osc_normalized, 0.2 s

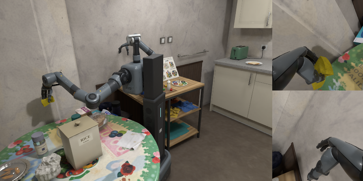R 471 -368 429, 22 3 -97, 93 28 22, 85, tips 16 -5 124, 28 97 125, 6 97 125, -17 98 121. L 510 575 232, 12 19 -97, -93 36 -5, 29, tips 17 -17 124, 25 -63 125, 6 -62 125, -13 -57 121. Base. Camera -770 1213 762, 53 -76 -37, -83 -55 -5

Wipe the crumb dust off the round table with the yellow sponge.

[0.000, 0.000, 0.000, 0.000, 0.000, 0.000, -0.77, 0.000, 0.000, 0.000, 0.000, 0.000, 0.000, 0.000, 0.000, 0.000, 0.000, 0.000, 0.000, 0.030, -0.259, 0.121, -0.060, -0.004, 0.191, 0.71, 0.000, 0.000, 0.000, 0.000, 0.000, 0.000, 0.000, 0.000, 0.000, 0.000, 0.000, 0.000, 0.000, 0.000, 0.000]
